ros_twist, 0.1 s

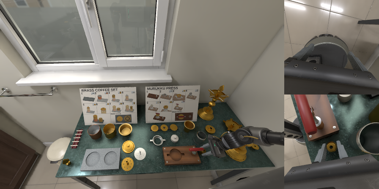R 327 -472 832, 14 44 -88, 95 -30 0, 33. L 15 312 523, 11 -2 -99, 97 -21 11, 110. Base. Camera 131 -18 1624, 71 -16 -69, -22 -98 0

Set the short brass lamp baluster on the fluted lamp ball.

right_twist: {linear: {x: 0.000, y: -0.002, z: 0.080}, angular: {x: 0.00, y: 0.00, z: 0.00}}
right_gripper: {position: 0.000}
left_twist: {linear: {x: 0.000, y: 0.000, z: 0.000}, angular: {x: 0.00, y: 0.00, z: 0.00}}
left_gripper: {position: 0.110}
cmd_vel: {linear: {x: 0.000, y: 0.000}, angular: {z: 0.00}}
